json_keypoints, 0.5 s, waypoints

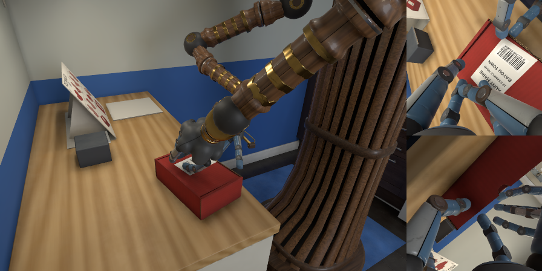R 601 -49 932, 87 22 -44, 43 11 90, 24, tips 0 -22 179, 146 0 157, 0 22 179, -146 0 158. L 699 7 977, 9 -70 -71, -99 -10 -3, 0, tips 0 -26 161, 32 -5 189, -1 -35 190, -31 -4 187. Base. Camera 950 608 1382, -41 -79 -46, -89 46 1
{"right": {"points": [496.7, -75.6, 985.2, 591.6, -51.2, 912.4, 610.5, -46.4, 952.3], "thumb": [0.0, -22.3, 179.4], "index": [146.2, 0.1, 157.3], "middle": [-0.1, 21.6, 178.8], "ring": [-146.1, -0.1, 157.5]}, "left": {"points": [687.4, 91.3, 1061.4, 688.6, 6.1, 976.3, 708.5, 8.1, 976.9], "thumb": [0.0, -26.5, 160.9], "index": [32.2, -5.0, 189.3], "middle": [-1.3, -35.2, 190.2], "ring": [-31.4, -4.5, 186.7]}, "base": [0.0, 0.0, 0.000]}

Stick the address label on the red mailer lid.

{"right": {"points": [496.9, -75.4, 985.1, 591.8, -51.0, 912.4, 610.7, -46.2, 952.1], "thumb": [0.0, -22.1, 179.4], "index": [145.8, 0.1, 157.5], "middle": [-0.1, 22.0, 178.2], "ring": [-146.2, -0.2, 157.8]}, "left": {"points": [637.0, 79.2, 1057.8, 638.0, -5.8, 972.5, 657.9, -3.8, 973.1], "thumb": [0.0, -27.5, 159.9], "index": [32.3, -5.0, 189.6], "middle": [-1.3, -32.5, 189.6], "ring": [-56.4, -2.8, 191.8]}, "base": [0.3, 0.0, 0.000]}
